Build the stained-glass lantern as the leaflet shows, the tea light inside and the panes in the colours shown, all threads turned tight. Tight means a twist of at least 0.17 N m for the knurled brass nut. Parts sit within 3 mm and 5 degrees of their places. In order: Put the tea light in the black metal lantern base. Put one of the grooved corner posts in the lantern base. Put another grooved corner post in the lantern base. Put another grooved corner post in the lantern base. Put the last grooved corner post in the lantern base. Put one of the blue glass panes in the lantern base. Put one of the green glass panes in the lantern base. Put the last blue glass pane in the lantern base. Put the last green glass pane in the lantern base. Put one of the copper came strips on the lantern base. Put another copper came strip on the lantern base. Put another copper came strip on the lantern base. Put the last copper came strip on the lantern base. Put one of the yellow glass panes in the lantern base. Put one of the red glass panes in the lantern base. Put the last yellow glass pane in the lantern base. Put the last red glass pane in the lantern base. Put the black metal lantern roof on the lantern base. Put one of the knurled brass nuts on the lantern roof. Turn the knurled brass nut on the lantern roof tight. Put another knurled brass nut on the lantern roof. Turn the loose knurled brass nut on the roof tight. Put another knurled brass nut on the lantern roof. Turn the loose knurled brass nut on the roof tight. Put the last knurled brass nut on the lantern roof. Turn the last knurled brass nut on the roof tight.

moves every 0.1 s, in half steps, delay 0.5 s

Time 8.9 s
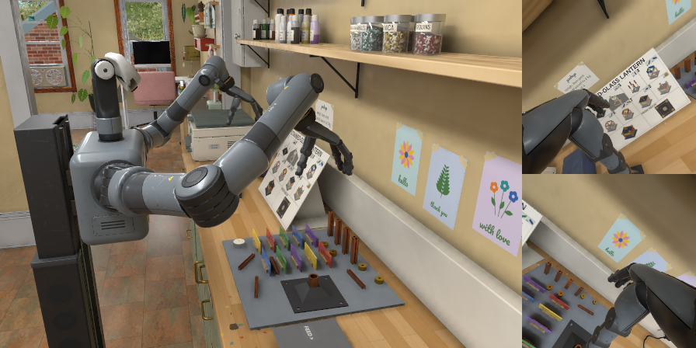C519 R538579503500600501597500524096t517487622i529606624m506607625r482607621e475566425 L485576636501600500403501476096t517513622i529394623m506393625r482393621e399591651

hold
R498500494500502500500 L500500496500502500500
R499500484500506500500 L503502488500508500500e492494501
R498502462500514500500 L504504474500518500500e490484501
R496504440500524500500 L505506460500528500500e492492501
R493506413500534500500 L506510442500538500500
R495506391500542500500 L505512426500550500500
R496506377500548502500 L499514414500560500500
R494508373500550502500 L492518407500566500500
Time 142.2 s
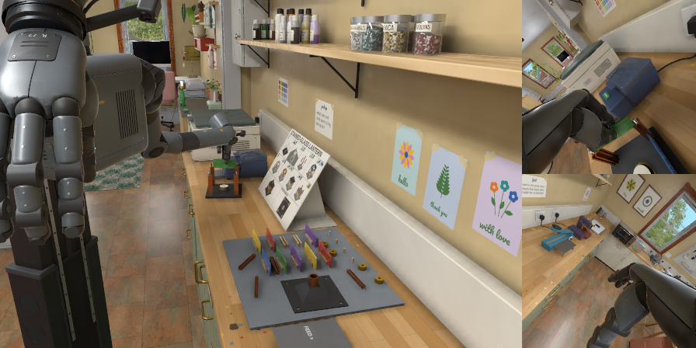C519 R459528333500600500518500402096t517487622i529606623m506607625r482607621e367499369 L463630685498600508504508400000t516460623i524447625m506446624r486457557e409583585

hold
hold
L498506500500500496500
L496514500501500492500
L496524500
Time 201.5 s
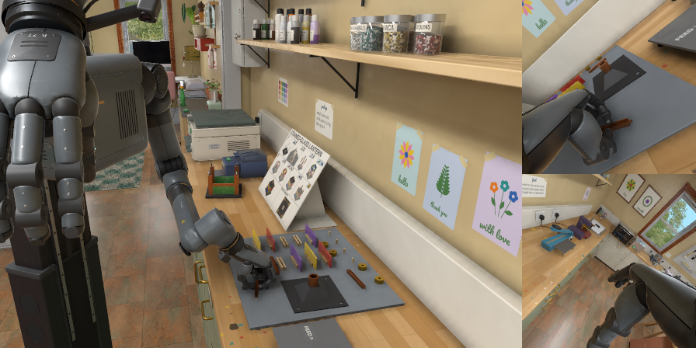C519 R459528333500600500518500402096t517487622i529606623m506607625r482607621e367499369 L497659489501600500404500472000t517465607i525445608m506456569r487460561e430597561

L505448540502482500500
L510462567502468500500m500499498r500499499
L514468591502458500500e477492521
L515464611502450500500e474490526
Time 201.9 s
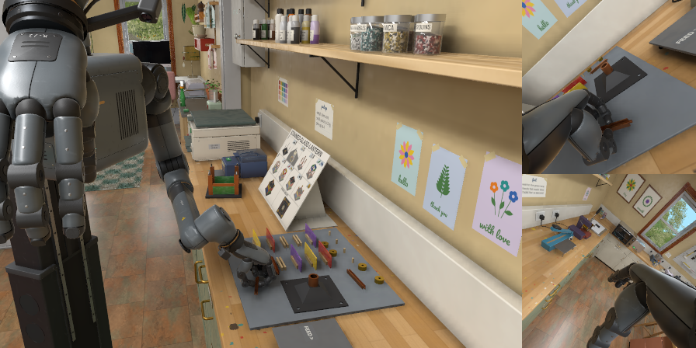C519 R459528333500600500518500402096t517487622i529606623m506607625r482607621e367499369 L497654489500600500404500471000t517465607i525445609m506456566r487460559e430597563

L512464621502448500500e470490526
L508468625502448500500e466490524
L506470627504450500500e467488522
L502472628504452500500e469486520
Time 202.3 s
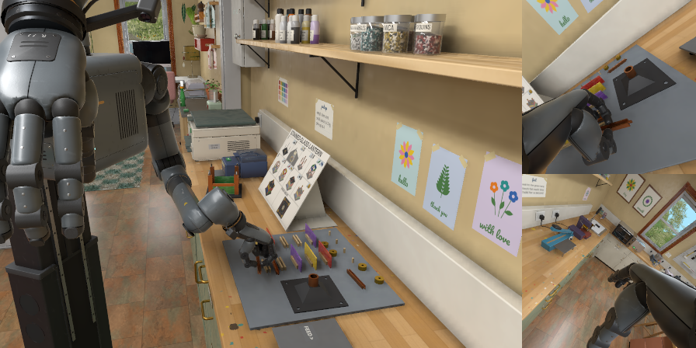C519 R459528333500600500518500402096t517487622i529606623m506607625r482607621e367499369 L499644506500600500415500448000t517465607i525445609m506455563r487458557e426595566

L500474630504456498500e467486522
L496476630504458498500e469486520
L492478630504458500500e471486518
L490482630502460500500e473484516
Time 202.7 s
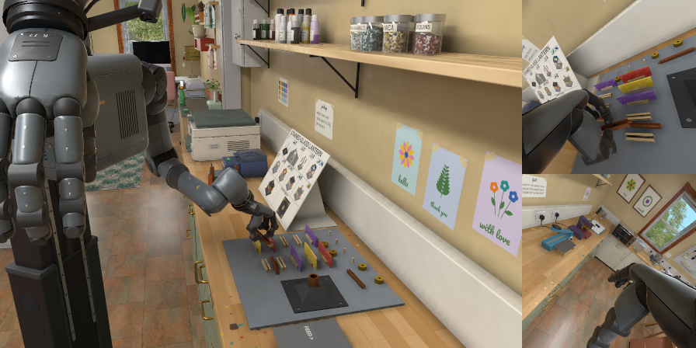C519 R459528333500600500518500402096t517487622i529606623m506607625r482607621e367499369 L501638529499600501436500423000t517465607i525445609m506455563r487458557e419593572

L488484629502464500500e473484516
L484486629504466500500e475484516
L480488629504468500500e477484517
L478490629504470498500e479484517
